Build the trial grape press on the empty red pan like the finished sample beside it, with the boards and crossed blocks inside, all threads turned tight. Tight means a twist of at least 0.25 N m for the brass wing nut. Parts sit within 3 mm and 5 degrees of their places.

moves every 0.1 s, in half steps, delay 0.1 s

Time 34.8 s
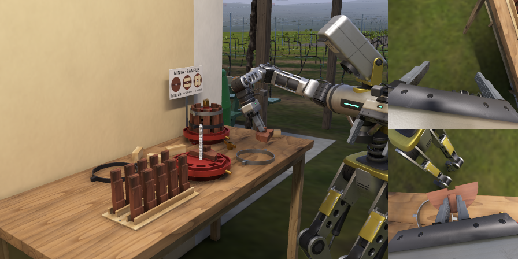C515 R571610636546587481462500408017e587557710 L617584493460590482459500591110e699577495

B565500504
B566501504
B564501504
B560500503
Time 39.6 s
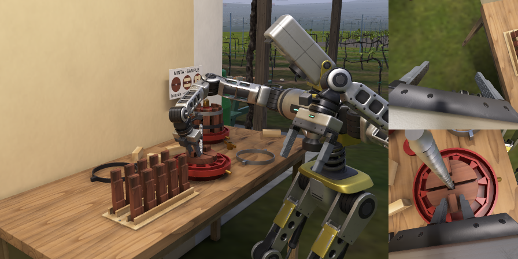C515 R502630621530586541581500441030e518563661 L566584467460590481457500590110e646577469

R492450504496504502500
R478448516492512506500
R455468535484522514500
R429496555478532522500
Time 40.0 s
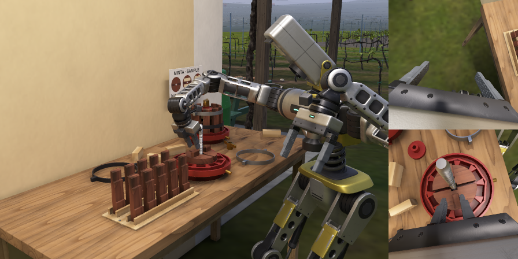C515 R500621623529588537578500438030e519559664 L566585467460590481457500590110e646577469

R411516568473538527540
R403522574473540531540e527516565
R401522576477542534540
R399520576479542536540
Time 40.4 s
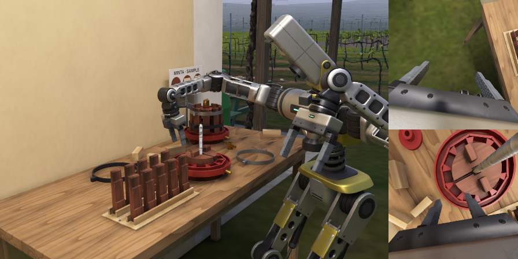C515 R482623637518598512558499419070e525562679 L566584467460590481457500590110e646577469

R398522578483542538500
R396522580487542540500
R396520582489540540500
R396518582491540542500
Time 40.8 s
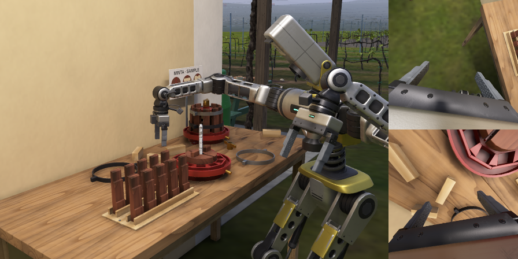C515 R460627654492600497530500405110e529567687 L566584467460590481457500590110e646577469

R400518580495540542500
R407518574497538538500e494512492
R425524561499530530500e488510484
R451532539502520522500
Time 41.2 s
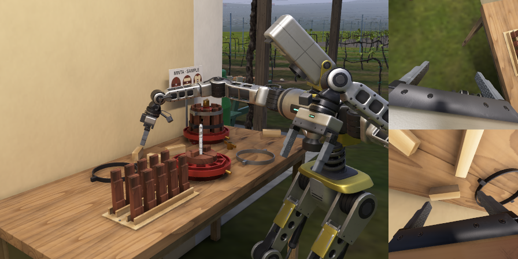C515 R439631672463593500500500400110e529571688 L566584467460590481457500590110e646577469

R474530520502512514500
hold
hold
hold
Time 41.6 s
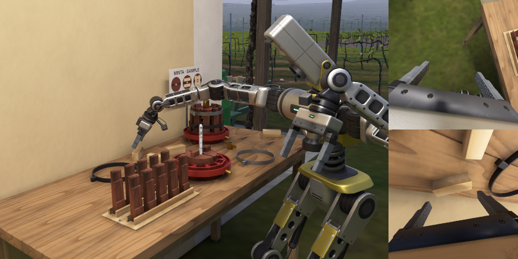C515 R432636678453588504490500401110e527573686 L566584467460590481457500590110e646577469

hold
hold
R498522498
R496542496
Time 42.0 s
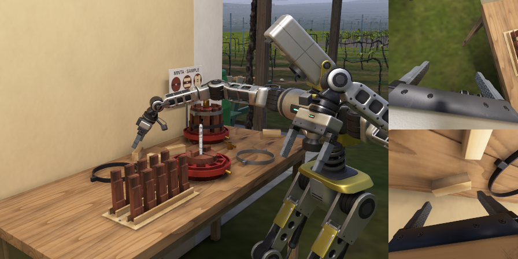C515 R432636677453588504490500401110e527573686 L566584467460590481457500590110e646577469

R498550498
R500544500
R500530500
R500514500500498500460
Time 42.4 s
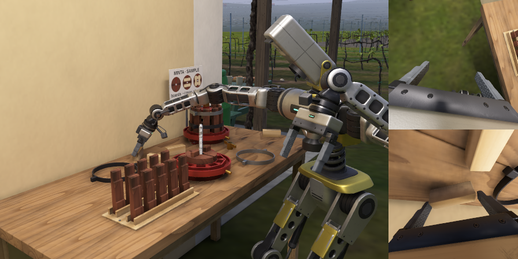C515 R431646677453588504490500400110e526577684 L566584467460590481457500590110e646577469

R500502500500498500460
R502500500500500498460
R500500500500500500490
R500496500500500500490
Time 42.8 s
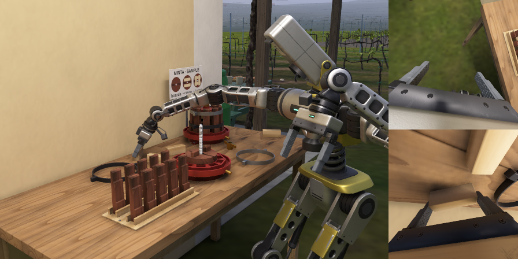C515 R431647677454589504491500400099e525578683 L566584467460590481457500590110e646577469

R500478500500500500490
R502456498500494500500
R516446486500474500500
R532446475500452500500
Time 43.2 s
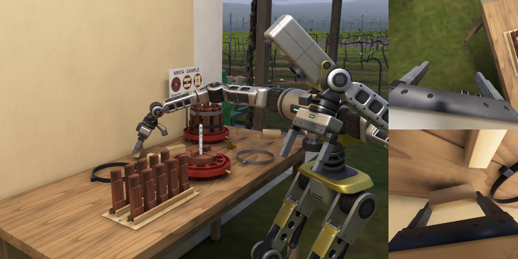C515 R432641676453588502495500400099e526576684 L566585467460590481457500590110e646577469

R549450463500434500500
R563454451500422500500
R571456447500418500500
R575458447500416500500
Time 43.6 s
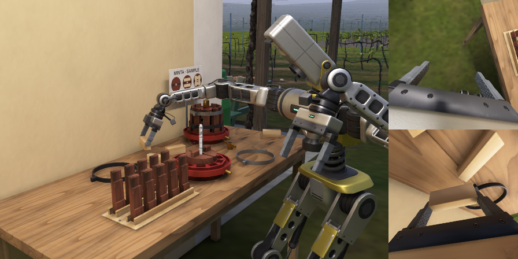C515 R443631667458588479545501411099e535574695 L566584467460590481457500590110e646577469

R577458445500414500500
R579460445500414498500
R581466448500414498500
R583472448500416498500e504490500
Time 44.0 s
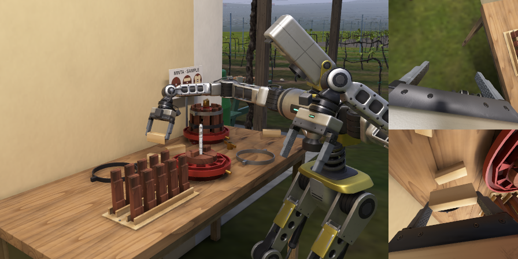C515 R460622656479589459590501456099e541574701 L566584467460590481457500590110e646577469

R587478450500416498500
R587480450500414498500
R587488450500414498500
R587494452500416498500
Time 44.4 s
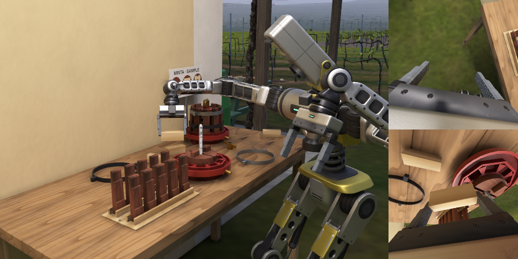C515 R479617645508589454598501518099e541572700 L566584467460590481457500590110e646577469

R581498458500422498500
R571504463500430498500
R557514469500440500500
R544520475500452500500
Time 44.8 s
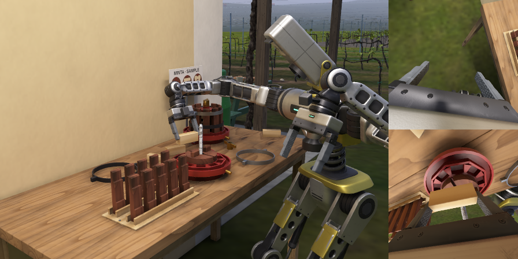C515 R496617636532589466573500568099e537572698 L566584467460590481457500590110e646577469

R532526483500472498500e492498492
R522526488500490498500e498498498
R512518492
R504510496
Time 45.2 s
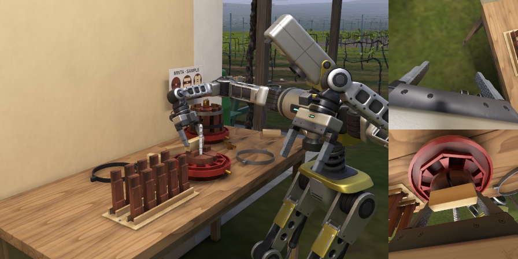C515 R502622633538588472559500581099e536572696 L566584467460590481457500590110e646577469

hold
hold
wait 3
R504504496
R508510494
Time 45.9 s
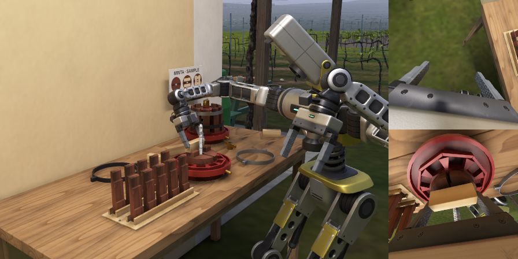C515 R502623632538588472560500580099e536572696 L566584467460590481457500590110e646577469

R506514496
R502514500
hold
R500502500
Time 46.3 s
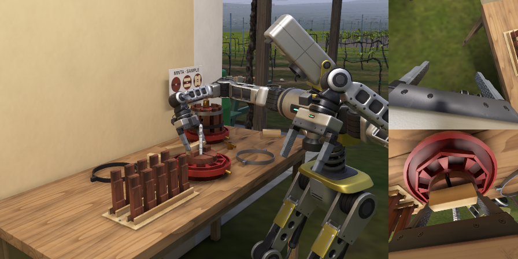C515 R504626632538588472560500580099e536573696 L566584467460590481457500590110e646577469

hold
hold
R500502500498500502510
hold
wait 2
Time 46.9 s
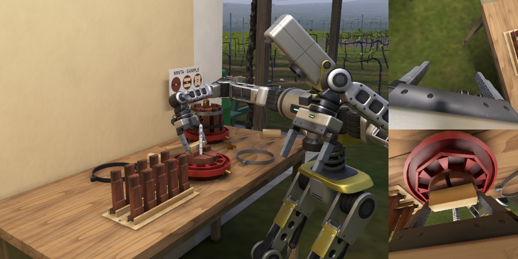C515 R504626632538588472560500580109e536573696 L566584467460590481457500590110e646577469

R500488500
R500466500
R492452504504498504460
R478452514508494510460
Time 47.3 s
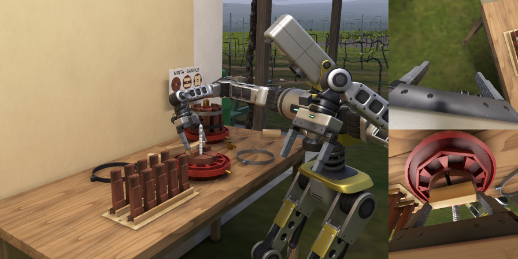C515 R504623632537588472560501580109e536572696 L566584467460590481457500590110e646577469

R453476529516490520460
R423516549523486534481
R401542560527484545500
R395552566529482551500e496500496
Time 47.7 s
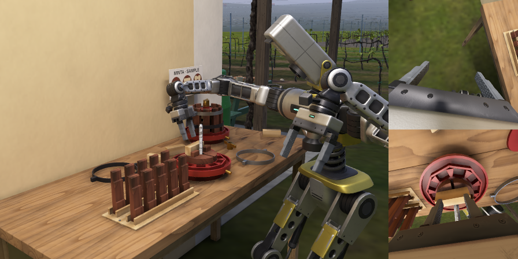C515 R493619638524596484554500584050e534570694 L566584467460590481457500590110e646577469

R397552564527482551500
R403550558523482548500
R423548547519486538500
R451546529514490526500
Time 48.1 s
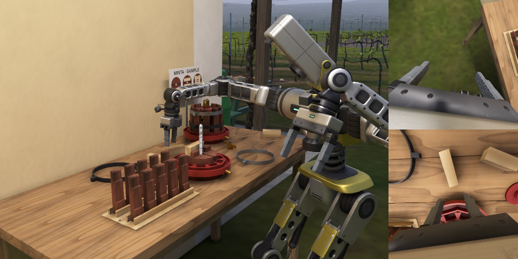C515 R471629652489599504542501591050e534571694 L566584467460590481457500590110e646577469

R476536514506494516500
R492518506
hold
hold
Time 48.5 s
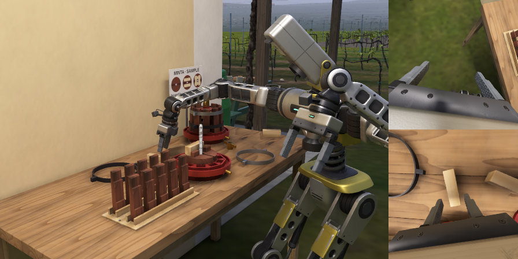C515 R464637656476597509537500593050e534573694 L566584467460590481457500590110e646577469

hold
hold
R500518500500502500500
R498536498
R498542498
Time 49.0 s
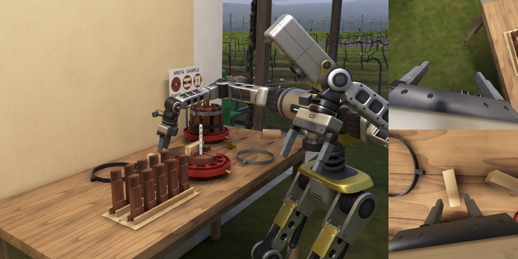C515 R464638656476597509538500593050e534574694 L566584467460590481457500590110e646577469

R500538500
R502526500
R500512500500500500460
R500502500502500500460
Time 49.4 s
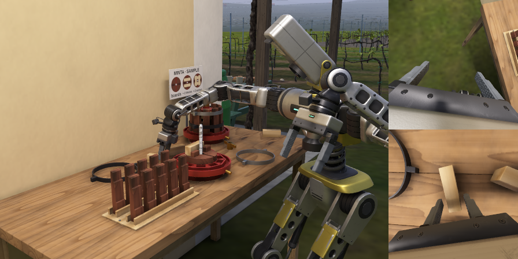C515 R464646656476597510538500593050e533576693 L566584467460590481457500590110e646577469

R500500500500500500460
R500500500500500500490
R500496500500500500490
R500476500500502500490e502486500
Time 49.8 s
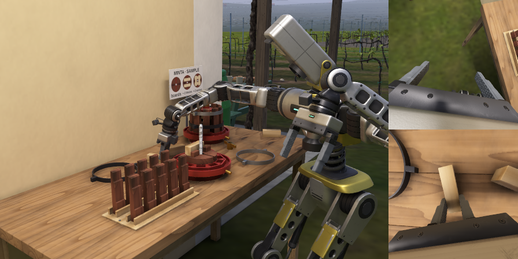C515 R464646656476597510538500593029e533576693 L566584467460590481457500590110e646577469

R500452496500506500500
R500434478500518500500
R501426456500534500500
R499436422500548500500
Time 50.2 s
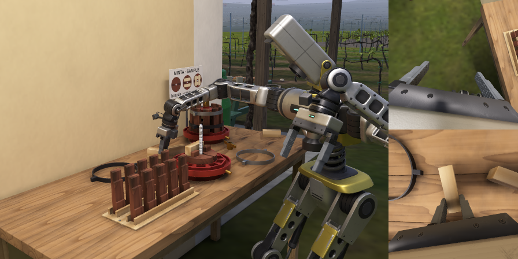C515 R464637654477597511544500590029e533572692 L566584467460590481457500590110e646577469

R500454394500554500500
R504468382500556500500
R512476380500556500500
R526478382500556500500e466480399
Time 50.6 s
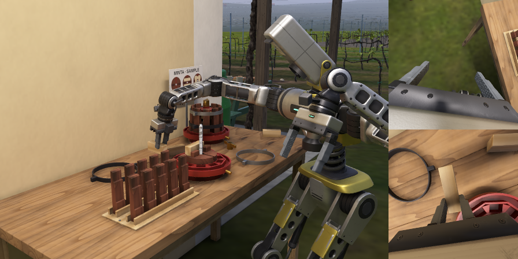C515 R465626633483597520575500566029e522567676 L566585467460590481457500590110e646577469

R542476387500556500500e476478404
R560470395500558502500
R576468403500558502500
R592470420498556500500
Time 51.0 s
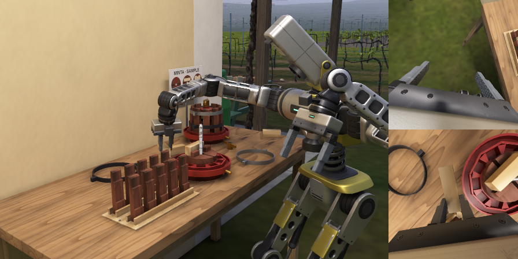C515 R474621608492596525596500529029e516563655 L566585467461590481457500590110e646577469

R603472440498556500500
R608476484500558500500
R607484528500558498500
R591494570498556498500e516494588
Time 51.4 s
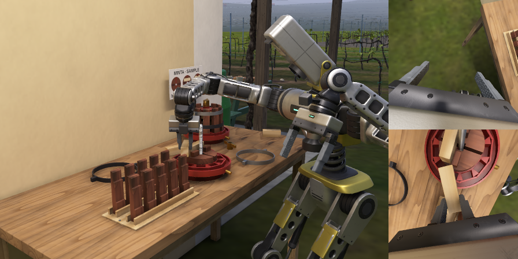C515 R495615596503596526599501487029e517560650 L566585467460590481457500590110e646577469

R568506591498554498500e524500602
R544518587500548498500
R525530570500538498500
R505534546500522500500
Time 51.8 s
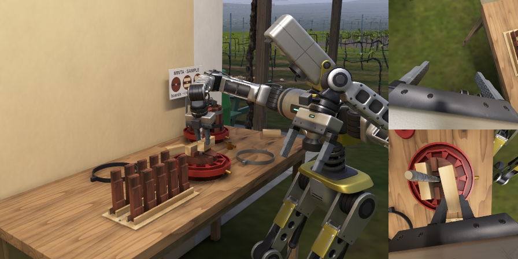C515 R511615612513597522586500450029e521560670 L566584467460590481457500590110e646577469

R492530526500508500500
R490522514
R494512506500502500500
hold
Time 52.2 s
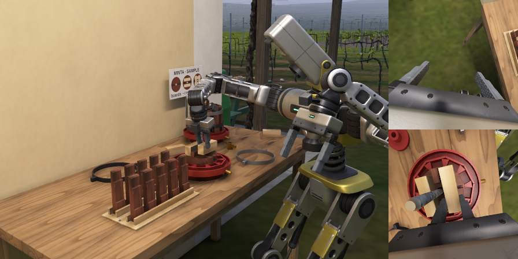C515 R511622619516597521581500441029e523564677 L566585467460590481457500590110e646577469

hold
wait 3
R496504504
R494510506
R496514504
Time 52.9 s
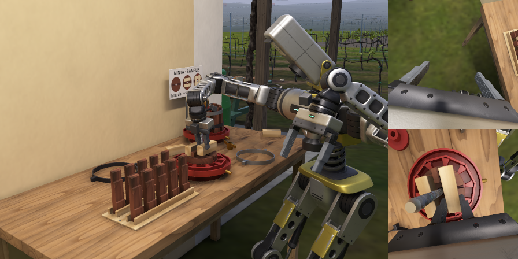C515 R510623619515597521580500440029e523564677 L566584467460590481457500590110e646577469

R498512502
R500508500
R500504500500498500500
R500502500
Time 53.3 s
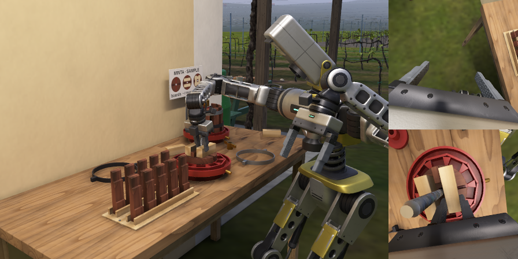C515 R510625620515597521580500440029e523565677 L566584467460590481457500590110e646577469

R500502500500500500500
hold
R500502500500500500510
R500502500500500500508
hold
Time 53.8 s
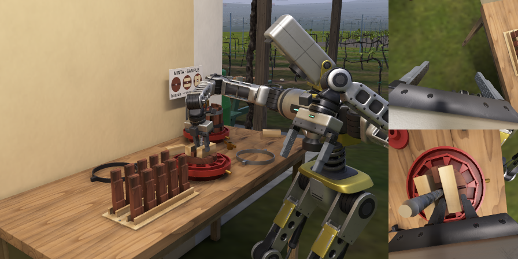C515 R510625620515596521581500441038e523565677 L566585467460590481457500590110e646577469

hold
R500496500
R500480500
R498462502500500500513
R492448506504500496500
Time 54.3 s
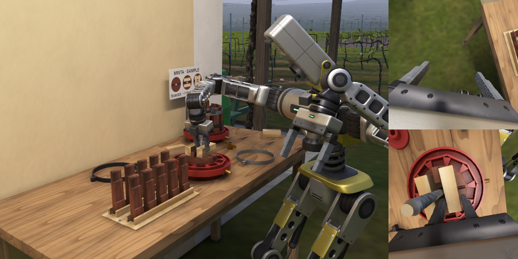C515 R510624620515596521581500441037e523565677 L566584467460590481457500590110e646577469

R484444512512498490500
R464458523522496484500e491466462
R445478533528496481500e487462446
R453502529522496484500e489472452
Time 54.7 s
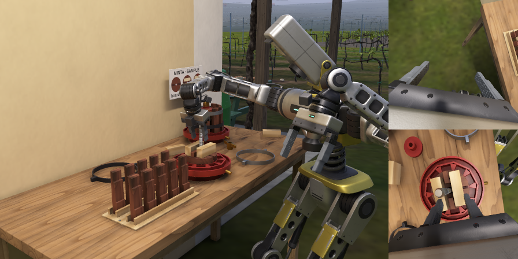C515 R505613623521593530582500442050e522560673 L566584467460590481457500590110e646577469

R474518518514498490500e493486468
R488516510e496494484
R496508502e498500494
R500502500500498500500
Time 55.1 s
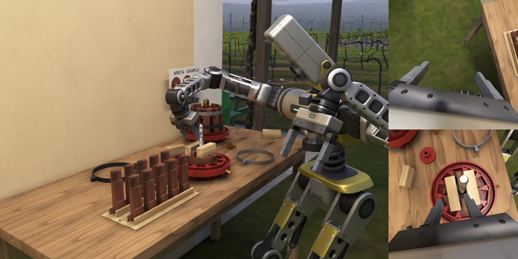C515 R498615627529587541582500443050e521556665 L566584467460590481457500590110e646577469

hold
hold
R500518500
R500536498
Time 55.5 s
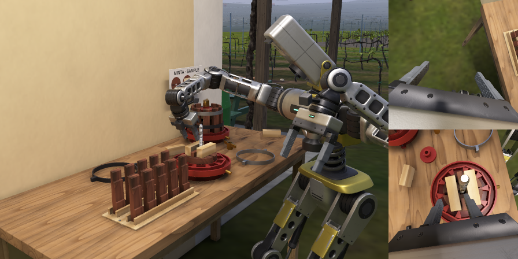C515 R498615627528586541583500444050e521556665 L566584467460590481457500590110e646577469

R500542500
R500538500
R500526500
R498512500
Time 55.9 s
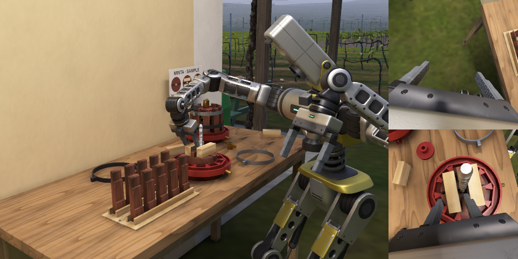C515 R498623627528586542583500444050e519560665 L566584467460590481457500590110e646577469

hold
R500500500
R500500500500502500460
R500500500500502500460
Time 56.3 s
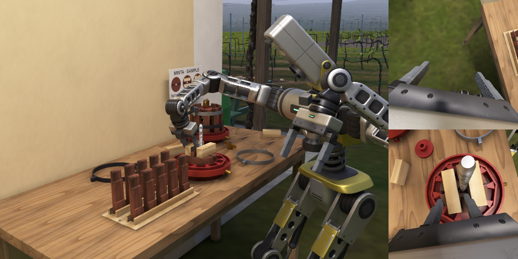C515 R498624627528586541583500444050e519560665 L566584467460590481457500590110e646577469

R500500500500500500470
hold
R500496500
R500484500
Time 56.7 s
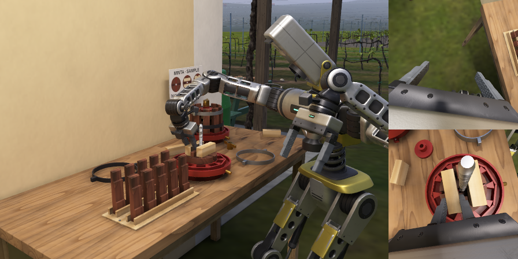C515 R498624627529587541582500443030e519560665 L566584467460590481457500590110e646577469

R500468500
R496456508500502500500
R490456514500504500500
R494486514500504500500
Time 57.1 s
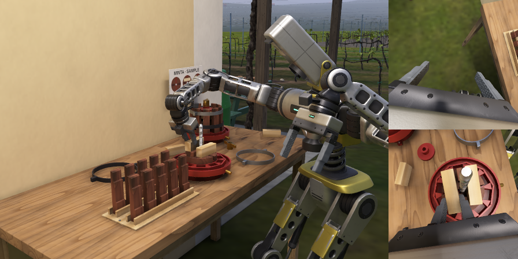C515 R498618628529587541582500443029e520558666 L566585467460590481457500590110e646577469

R500518510502504500500
R506528502
R508522496500502500500
R508516494
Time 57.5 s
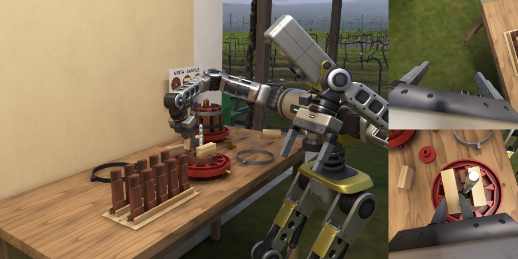C515 R497619630530586541581500441029e520559667 L566584467460590481457500590110e646577469

R504510496
R502504498
hold
hold
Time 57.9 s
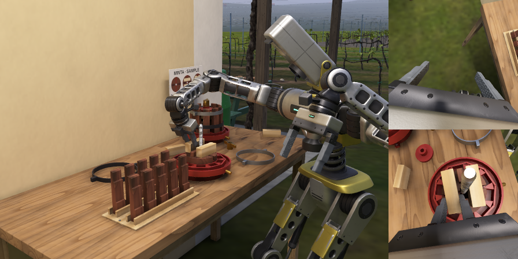C515 R498622629530586540580500440029e520560667 L566584467460590481457500590110e646577469

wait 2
R502504498
R504510496
R504514496
R502514498
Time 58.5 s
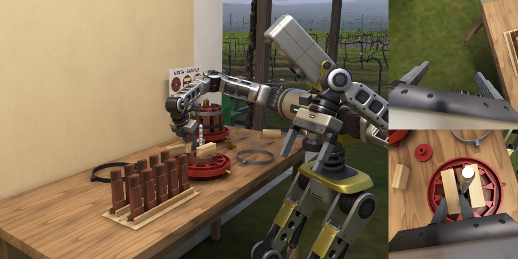C515 R499623629530587540580500440029e520560667 L566584467460590481457500590110e646577469

hold
hold
hold
R500502502498500500510
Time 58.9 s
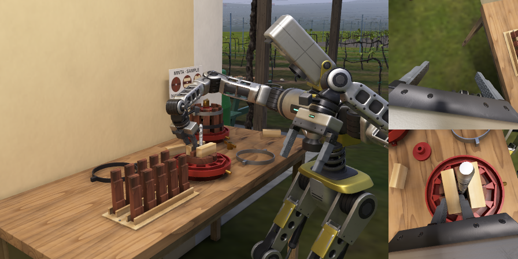C515 R499625628530586540580500440029e520561666 L566584467460590481457500590110e646577469

R500502502498500500508
R500500500
hold
R500488500e502488498
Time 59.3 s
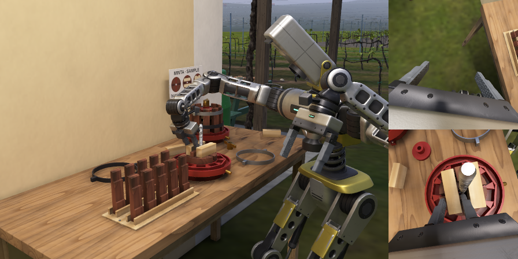C515 R499625629530587540580499440037e520561667 L566584467460590481457500590110e646577469

R500470500
R500456496500492502500
R500450490500480502500
R502458474502464500500
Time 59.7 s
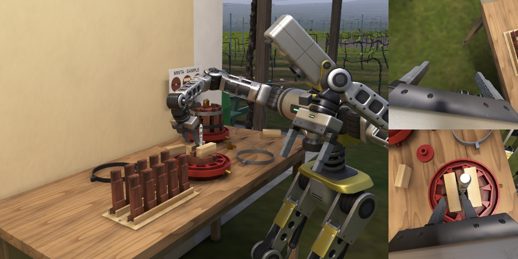C515 R499618628527587541583500444037e521558667 L566584467460590481457500590110e646577469

R505476456502446500500e497470458
R507492444500432500540e499464448
R511498438500426500540e499472448
R521498454500424500540e503482472
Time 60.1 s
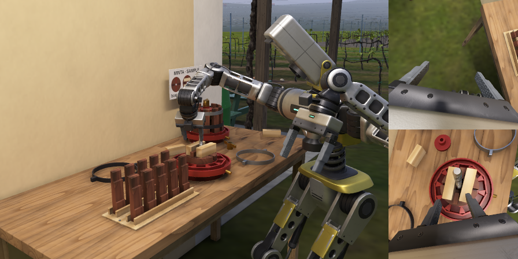C515 R500613618508587549599500484073e520551659 L566585467460590481457500590110e646577469

R532494487500422500533e510482512
R538492519500424500500
R533492539500428500500
R527496545500434500500
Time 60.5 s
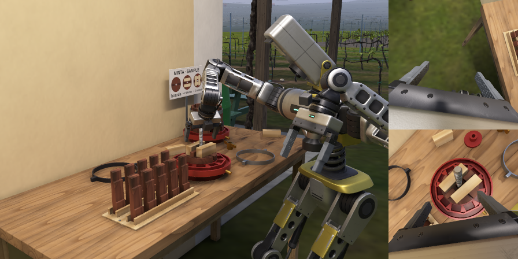C515 R507612617479587545591500541110e522548660 L566584467460590481457500590110e646577469

R523500542500440500500
R519508534500452498500
R514520522502468498500
R506520512502484500500
